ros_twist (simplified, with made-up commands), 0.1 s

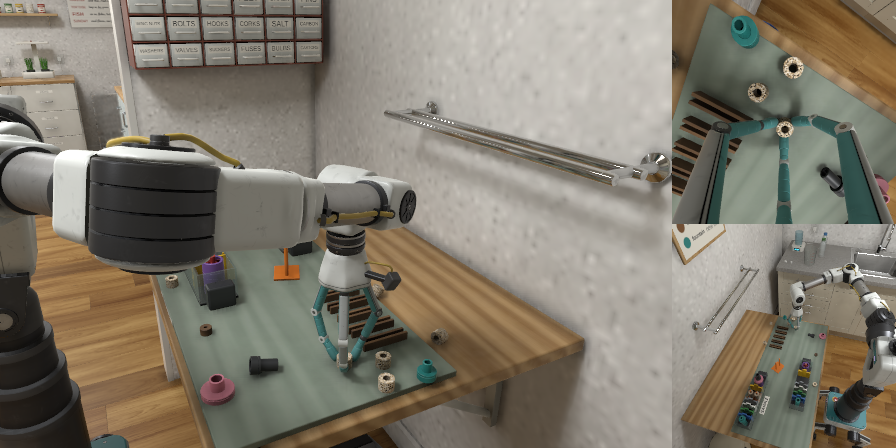R 509 -353 807, 0 0 -100, -100 0 0, 22, tips 0 -17 200, 16 9 200, -14 8 200. Base. Camera 185 -972 1332, 41 83 -38, 90 -44 0

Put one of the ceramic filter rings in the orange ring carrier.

twist: {linear: {x: 0.000, y: 0.000, z: 0.000}, angular: {x: 0.00, y: 0.00, z: 0.00}}
gripper: {position: 0.004}
thumb: {thumb_x: 0.000, thumb_y: 0.030, thumb_z: -0.023}
index: {index_x: -0.050, index_y: -0.033, index_z: -0.031}
middle: {middle_x: 0.044, middle_y: -0.022, middle_z: -0.023}
cmd_vel: {linear: {x: 0.000, y: 0.000}, angular: {z: 0.00}}
